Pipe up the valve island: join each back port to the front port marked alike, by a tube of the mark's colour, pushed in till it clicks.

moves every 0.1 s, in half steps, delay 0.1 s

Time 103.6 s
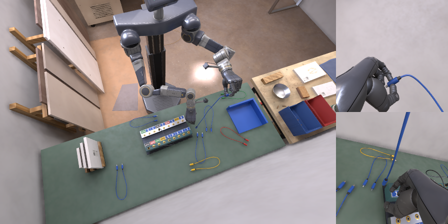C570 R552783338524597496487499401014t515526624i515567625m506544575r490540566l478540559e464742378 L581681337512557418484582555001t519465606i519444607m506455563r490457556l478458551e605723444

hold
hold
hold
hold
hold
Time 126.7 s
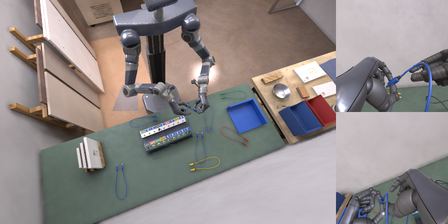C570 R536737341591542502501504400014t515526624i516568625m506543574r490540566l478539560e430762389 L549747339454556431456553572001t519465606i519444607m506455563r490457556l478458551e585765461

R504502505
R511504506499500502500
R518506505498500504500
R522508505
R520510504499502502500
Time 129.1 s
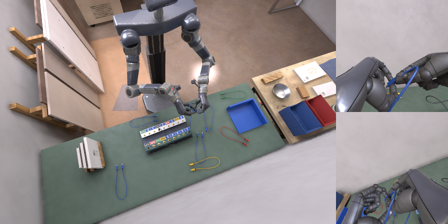C570 R545740342590545501500503400000t515536625i516559626m506543574r490540566l478539560e435762388 L549747339454556431456553572000t518465606i519444607m506455563r490457556l478458551e585765461

Rt501508497i501492497m500500497r500500497l501500497
Rt501506499i501494499
Rm500500497r500500497
Rm500500497r500500497l500500498
Rt501506498i501494498m500500497r500500497l500500498
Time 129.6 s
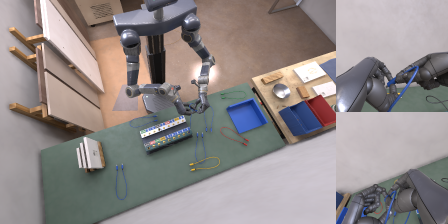C570 R544740342590545501500503400000t515538624i516557625m506544570r490540562l479539557e435762388 L550747339454556431456553572000t518465606i519444607m506455563r490457556l478458551e585765461

Rt501507498i501493498m500500497r500500497l500500498
Rm500500497r500501498l500501498 Lt501489494i502509494m500500502r500501502l501501501
Ri501493498m500500497r500501498l500501498 Lt500499500i500498499m500501507r500501504l501502505
Rt500508498m500500497 Lt499507501i499490500m500501507r500504507l500501505
Ri501492497r500501498l500501498 Lt499510502i499489500r500502508l500501504
Rm500501498 Lt499510502i498490501m500500502
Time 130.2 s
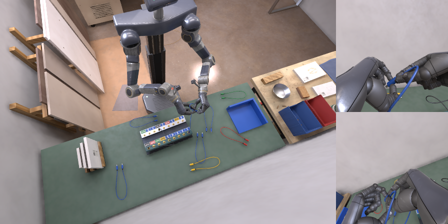C570 R545740342590545501500503400000t515538624i516557626m506544566r490540559l478540553e435762388 L549747339454556431456553572003t518467606i518440607m506456568r490459560l479460555e585765461

Lt499504500i499496501m500500505l500500502
Ri501493498r499501499 Lt500500499
Li500501500r500500501l500500502
hold
Rt501507498m500500501r500501500
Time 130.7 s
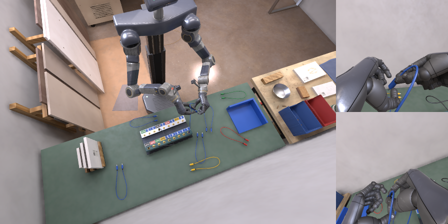C570 R545740342590545501500503400000t515538625i516557626m506545564r490542557l478541552e435762388 L549747339454556431456553572015t517474607i517432608m506457574r490460566l478460559e585765461

Rt501506498i501494498r500500501l501500501 L502498508l501501501
Rt501505498m500499502r500500502 L510494515
Ri501495499m500499502l501499502 L520490522
Rm500499502r500500502 L524490527
Rt500508498i501492498 L519492524
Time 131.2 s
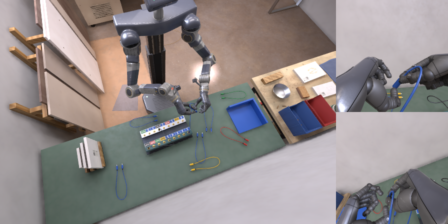C570 R545740342590545501500503400000t515538624i516557626m507544566r490542559l479541553e435762388 L552745342454556431456553572014t517474607i517432608m506457574r490460566l479461560e587764464

Ri501491497m500500499r500500499l500500499 L512494516
Rt501507498i501493497 L505498507
Rt501506498i501494498
Rm500500501r500500501l500500501
hold
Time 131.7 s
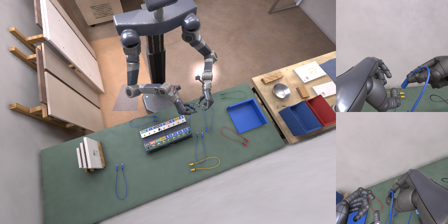C570 R545740342590545501500503400000t515538624i516557626m507544566r490542558l478541553e435762388 L556744346454556431456553572014t517474607i517432608m506457574r490460566l479461560e590762468

hold
Rm500500501
L495498502
hold
Rt500505499i501494498
Rr500500501
Rm500500501l501500501
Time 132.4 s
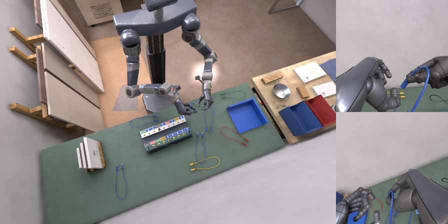C570 R545740342590545501500503400000t515538625i516557626m507544567r490542560l478541554e435762388 L556744346454556431456553572014t517474607i517432608m506457574r490460566l479461560e590762468

Ri501495499
R490498502t501504499i501496499m500500502r500500501l501499501 L496492503
R480498499499498502500i500497499r500499501l500499501e489492492 L500480504501498503500
R464504495499496506500m500500502r500499502l500499502 L510460507502492505500
R444514490497492510500t500503499 L524440515505482507500e508488489
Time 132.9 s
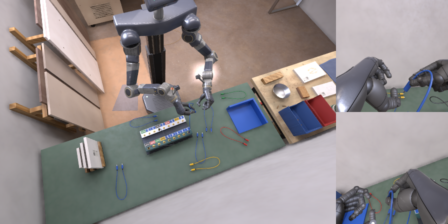C570 R541741341588547502501502400000t515538625i516557626m507544570r490541562l479540556e432761387 L558740346455555430453551571014t517474607i517432608m506457574r490460566l479461560e590762466

R430530487496488516500m500500502 L540426526507474513500e512482486
R422550485495486522500r500500501 L560422536508466518500e516480486
R423568486494484524500 L578430544510460519500e522474489
R431580488494484524500r500500501l500500501 L590442548512458520500e524470497
R440588489493484526500 L598454550511456522500e526470502
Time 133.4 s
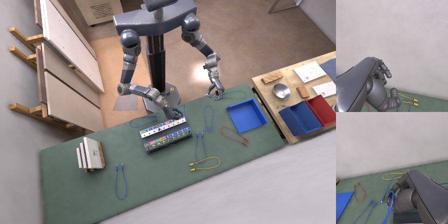C570 R523754338579561510513499401000t515538625i516557626m507544571r490541563l479539557e419762392 L574722355468556423427538557014t517474607i517432608m506457574r490460566l479461560e594757463

R448594491493482526500 L601466554511456522500e527470510
R458598494493482526500 L604474556511458522500e525470513
R469602495493484526500 L605480554512458520500e523470512
R477598497493486521500 L605488554512458520500e521472516
R483588498495488518500 L605496554510458519500e518476517
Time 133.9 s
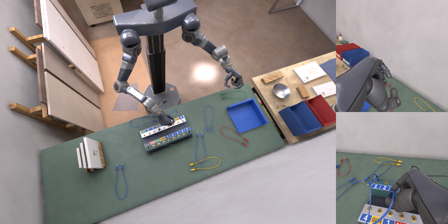C570 R511784336558580516530498405000t515538625i516557626m507544572r490541564l478539558e411764399 L607714371490560420403513521014t517474607i517432608m506457575r490460566l479461560e602747465

R489570499497490514500 L600504551508462518500e513482518
R495546502498494508500 L586510546508470515500e508490518
R496524503498498504500 L565512535506478510500e503496515
L539512521504488505500e500502513
R496500500 L518508512502494501500
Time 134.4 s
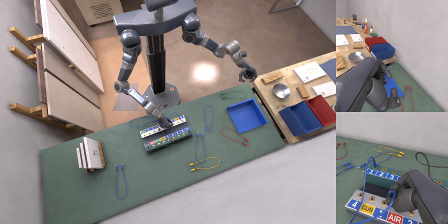C570 R510796336551584518535498406000t515538625i516557626m507544572r490541564l478539558e411765400 L629716381502564423400500497014t517474607i517432608m506457575r490460566l479461560e604744469

hold
hold
hold
hold
R503502504
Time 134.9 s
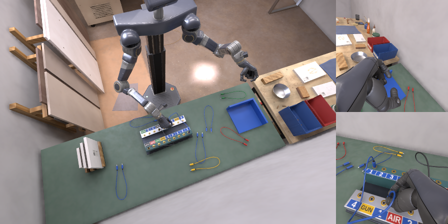C570 R509796335551584518535498406000t515538625i516557626m507544572r490541564l478539558e411765400 L631717382503564424400500496014t517474607i517432608m506457575r490460566l479461560e604745470

R508504506
R512506507
R514508508
R510508507
R503506504
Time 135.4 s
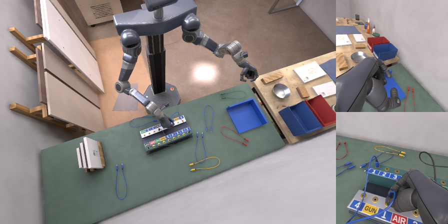C570 R513797337551584518535498406000t515538625i516557626m507544572r490541564l478539558e414766400 L631717382503564424400500496014t517474607i517432608m506457575r490460566l479461560e604745470

hold
R497500501
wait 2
R497504501
R496506500499500502500
R496508503497500505500
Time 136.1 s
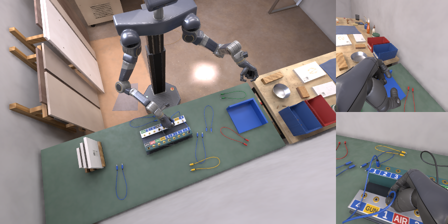C570 R513798337551584518535498406000t515538625i516557626m507544572r490541564l478539558e414766400 L631717382503564424400500496014t517474607i517432608m506457575r490460566l479461560e604745470

R498508504493500512500
R502508505490500522500
R504508505488500530500t500504499i501496499
R504510505488500532500t500505499i501495499r500500499l501500499
R502514505487500529500t500506498i501494498m500500499e523486469
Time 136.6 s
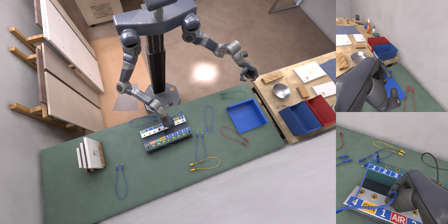C570 R513799337538592511535497406000t516538625i516557626m507544572r490541564l478539558e417765397 L630717382503564424400500496014t517474607i517432608m506457575r490460566l479461560e604745470

R498518504490500522500m500500498r500500498l501501498
R495522502495500513500t499504499i501495499
Rt499506499i501494499
R494520503t498508497i501491497m500500499r500501499l500500499
R495520502m500500498r500501498l500500499
